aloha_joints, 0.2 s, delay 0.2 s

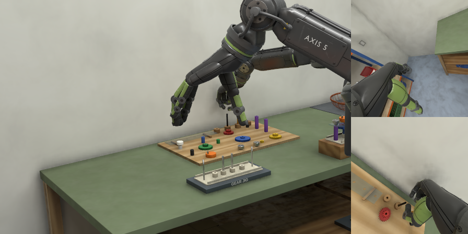R joints 82 61 -92 48 74 -46 33, 584 -619 936, 1 0 -100, 81 -59 1, 9, tips 18 30 107, 17 65 108, 6 43 74, -10 40 66, -22 39 59. L joints 60 112 -28 110 109 -81 9, 313 474 1224, 0 0 -100, -100 0 0, 96, tips 15 12 123, 21 -106 124, 4 -106 125, -13 -107 122, -28 -104 102. Torso joints 449. Base. Camera 6 1472 1517, 34 -90 -26, -94 -34 -6
[1.053, 1.963, -0.483, 1.925, 1.895, -1.408, 0.158, 1.00, 0.015, 0.012, 0.123, 0.021, -0.106, 0.124, 0.004, -0.106, 0.125, -0.013, -0.107, 0.122, -0.028, -0.104, 0.102, 1.423, 1.058, -1.613, 0.838, 1.294, -0.811, 0.568, 0.10, 0.018, 0.030, 0.107, 0.017, 0.065, 0.108, 0.006, 0.043, 0.074, -0.010, 0.040, 0.066, -0.022, 0.039, 0.059, 0.449, 0.000, 0.000, 0.000]

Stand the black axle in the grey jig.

[1.052, 1.962, -0.482, 1.925, 1.895, -1.408, 0.158, 1.00, 0.015, 0.012, 0.123, 0.021, -0.106, 0.124, 0.004, -0.106, 0.125, -0.013, -0.107, 0.122, -0.028, -0.104, 0.102, 1.405, 1.049, -1.610, 0.824, 1.297, -0.794, 0.567, 0.10, 0.018, 0.030, 0.107, 0.018, 0.065, 0.108, 0.007, 0.044, 0.074, -0.010, 0.040, 0.066, -0.021, 0.039, 0.059, 0.449, 0.000, 0.000, 0.000]
